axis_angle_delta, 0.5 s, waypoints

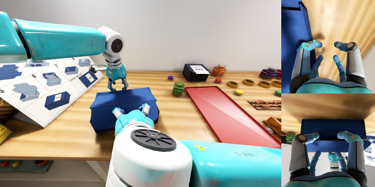R 347 -14 105, 76 3 -64, 43 73 54, 65, tips 0 -39 123, 39 0 123, 0 39 123, -39 0 123. L 581 35 76, 26 1 -96, 66 73 19, 44, tips 0 29 123, 29 0 123, 0 -28 123, -29 0 123. Base. Head -8 39. Camera 161 -12 359, 77 -11 -63, -14 -99 0

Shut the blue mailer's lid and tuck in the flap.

right position: 2.6 0.1 2.0; rotation: 0.00 0.86 0.51 0.1; gripper: 6.4; thumb: 0.0 0.0 0.0; index: 0.0 0.0 0.0; middle: 0.0 0.0 0.0; ring: 0.0 0.0 0.0
left position: -0.1 0.0 -0.1; gripper: 4.7; thumb: 0.0 0.0 0.0; index: 0.2 0.0 0.0; middle: 0.0 -0.3 0.1; ring: -0.1 0.0 0.0
base: 0.0 0.0 0.0
